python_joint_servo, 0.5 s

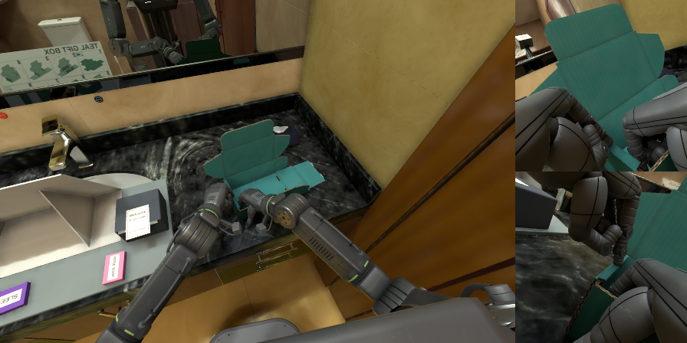R joints 7 20 -33 101 33 -40 5, 471 -23 23, 12 40 -91, 85 44 31, 43, tips 32 -17 100, 14 42 105, 5 36 63, -9 34 56, -19 32 50. L joints 6 17 -40 110 -16 -41 55, 490 -1 79, 42 -38 -83, -88 6 -47, 0, tips 18 -37 68, 14 -42 105, 5 -37 63, -8 -34 56, -19 -33 50. Torso joints 794. Base. Head -10 51. Camera 121 -15 639, 62 -11 -78, -17 -98 0
right.servo_j([0.121, 0.357, -0.569, 1.771, 0.583, -0.691, 0.093])
right.gripper.move(0.043)
right.move_thumb(0.032, -0.017, 0.100)
right.move_index(0.014, 0.042, 0.105)
right.move_middle(0.005, 0.036, 0.063)
right.move_ring(-0.009, 0.034, 0.056)
right.move_little(-0.019, 0.032, 0.050)
left.servo_j([0.101, 0.290, -0.703, 1.912, -0.281, -0.724, 0.953])
left.gripper.move(0.000)
left.move_thumb(0.018, -0.037, 0.068)
left.move_index(0.014, -0.042, 0.105)
left.move_middle(0.005, -0.037, 0.063)
left.move_ring(-0.008, -0.034, 0.056)
left.move_little(-0.019, -0.033, 0.050)
torso.move(0.794)
base.move(0.000, 0.000, 0.000)
head.move(-0.175, 0.891)

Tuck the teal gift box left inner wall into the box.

right.servo_j([0.132, 0.370, -0.569, 1.771, 0.611, -0.694, 0.088])
right.gripper.move(0.042)
right.move_thumb(0.032, -0.017, 0.099)
right.move_index(0.015, 0.040, 0.105)
right.move_little(-0.018, 0.032, 0.050)
left.servo_j([0.105, 0.280, -0.708, 1.862, -0.280, -0.710, 0.956])
left.move_index(0.014, -0.037, 0.103)
left.move_middle(0.005, -0.036, 0.063)
left.move_little(-0.019, -0.033, 0.051)
torso.move(0.793)
